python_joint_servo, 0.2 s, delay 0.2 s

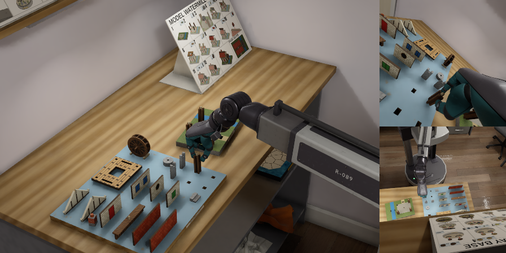R joints 29 93 81 8 -57 -14, 650 -288 923, -1 0 -100, 96 -30 -1, 1, tips 15 35 122, 16 65 122, 6 36 87, -9 31 78, -18 32 70. Torso joints 592. Base. Camera 336 1049 1954, 20 -80 -56, -97 -24 -2
arm.servo_j([0.501, 1.628, 0.081, 0.140, -1.004, -0.238])
arm.gripper.move(0.001)
arm.move_thumb(0.015, 0.035, 0.122)
arm.move_index(0.016, 0.065, 0.122)
arm.move_middle(0.006, 0.036, 0.087)
arm.move_ring(-0.009, 0.031, 0.078)
arm.move_little(-0.018, 0.032, 0.070)
torso.move(0.592)
base.move(0.000, 0.000, 0.000)

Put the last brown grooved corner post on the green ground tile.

arm.servo_j([0.500, 1.637, 0.082, 0.138, -1.012, -0.236])
arm.gripper.move(0.000)
arm.move_thumb(0.016, 0.052, 0.115)
arm.move_index(0.018, 0.050, 0.118)
arm.move_middle(0.006, 0.033, 0.081)
arm.move_ring(-0.009, 0.030, 0.073)
arm.move_little(-0.016, 0.031, 0.064)
